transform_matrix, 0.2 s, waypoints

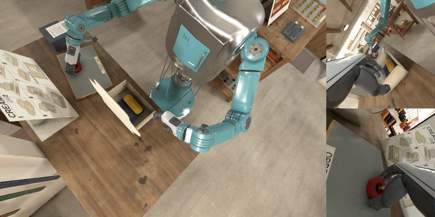R 616 -362 26, 13 -19 -97, 82 57 0, 65, tips 15 6 125, 21 86 125, 4 86 125. L 515 188 142, 17 -23 -96, 3 97 -22, 34, tips 16 -23 124, 21 -71 126, 4 -71 125. Base. Camera 716 245 822, -35 -14 -93, -71 68 16
right matrix: -0.551 0.824 0.129 0.616 0.803 0.566 -0.185 -0.362 -0.226 0.001 -0.974 0.026; gripper: 0.065; thumb: 0.015 0.006 0.125; index: 0.021 0.086 0.125; middle: 0.004 0.086 0.125
left matrix: -0.985 0.035 0.171 0.515 -0.005 0.974 -0.227 0.188 -0.175 -0.224 -0.959 0.142; gripper: 0.034; thumb: 0.016 -0.023 0.124; index: 0.021 -0.071 0.126; middle: 0.004 -0.071 0.125
base: 0.000 0.000 0.000

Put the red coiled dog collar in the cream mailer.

right matrix: -0.564 0.817 0.124 0.614 0.795 0.577 -0.188 -0.360 -0.225 -0.008 -0.974 0.038; gripper: 0.051; thumb: 0.016 0.020 0.124; index: 0.021 0.076 0.125; middle: 0.004 0.082 0.125
left matrix: -0.985 0.035 0.171 0.515 -0.005 0.974 -0.227 0.187 -0.174 -0.224 -0.959 0.142; thumb: 0.015 -0.023 0.124; middle: 0.004 -0.072 0.125
